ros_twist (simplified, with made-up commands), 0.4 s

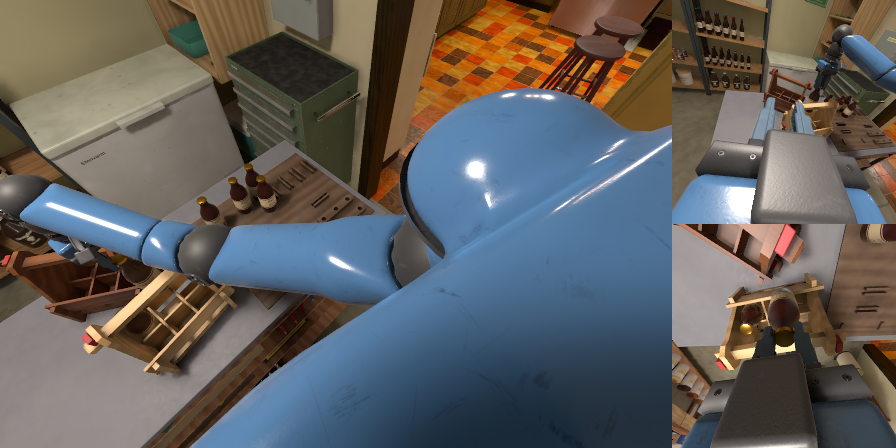R 631 97 294, -4 -1 -100, 16 -99 0, 29. L 271 403 444, 96 -24 -13, -24 -97 5, 26. Base. Camera 79 -49 878, 37 -39 -84, -72 -69 0

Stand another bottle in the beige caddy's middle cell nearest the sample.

right_twist: {linear: {x: -0.053, y: 0.053, z: -0.013}, angular: {x: -0.01, y: 0.09, z: 0.00}}
right_gripper: {position: 0.000}
left_twist: {linear: {x: 0.000, y: 0.000, z: 0.000}, angular: {x: 0.00, y: 0.00, z: 0.00}}
left_gripper: {position: 0.026}
cmd_vel: {linear: {x: 0.000, y: 0.000}, angular: {z: 0.000}}
